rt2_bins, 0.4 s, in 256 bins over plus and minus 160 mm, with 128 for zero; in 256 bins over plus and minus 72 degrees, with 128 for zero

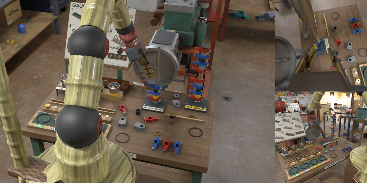R 690 41 931, 1 -44 -90, -100 -1 -1, 51. Camera -550 -412 1806, 75 31 -59, 39 -92 2

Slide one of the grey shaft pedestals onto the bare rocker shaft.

0 64 127 121 144 129 177 131
